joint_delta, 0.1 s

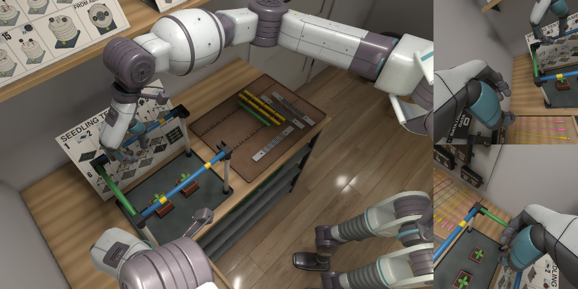R joints 101 36 -75 86 84 -78 4, 778 -97 381, -15 -16 -98, 68 70 -22, 20, tips 21 38 153, 34 77 154, 9 79 154. L joints 141 53 -123 112 85 -50 41, 697 199 438, 0 0 -100, -94 34 0, 36, tips 21 -30 154, 34 -86 155, 9 -86 154. Torso joints 536. Base. Camera 532 304 1003, 4 -57 -82, -100 -6 -1

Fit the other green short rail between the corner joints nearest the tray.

R498564507565518491503500t500500499i500500500m500500500 L502500501501500498501499t500501500i500499500m499500500 T499 B500500500
